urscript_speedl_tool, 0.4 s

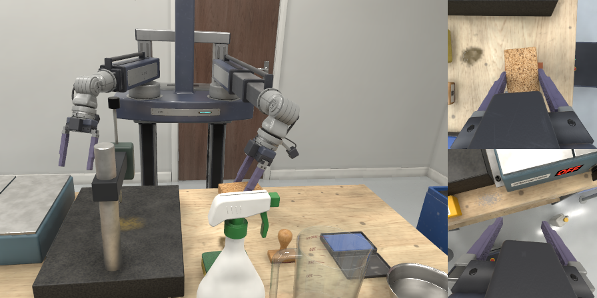R -421 428 950, -8 91 -41, -98 0 20, 80. L 64 427 829, -41 90 -11, -26 0 96, 61. Camera 492, 2 35 94, 100 -5 0

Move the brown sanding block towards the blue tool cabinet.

speedl(in_tool([0.000, 0.000, 0.000, 0.00, 0.00, 0.00]), a=5) # right
rq_move(0) # right
speedl(in_tool([-0.134, -0.030, -0.065, 0.31, 0.00, -0.63]), a=5) # left
rq_move(92) # left
